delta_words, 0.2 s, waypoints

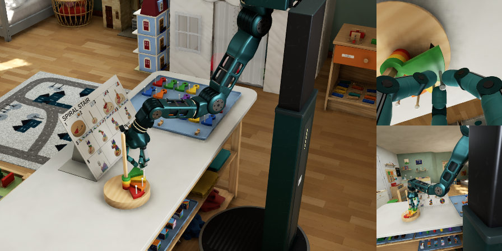R -180 1207 1692, 4 100 0, 97 -4 22, 10, tips 0 -12 151, 11 6 152, -13 7 151. Base. Camera 1327, 0 52 85, 100 -1 0

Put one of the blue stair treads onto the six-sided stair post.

R up 1 open 12t500494501i506503500m495503500 B500500500
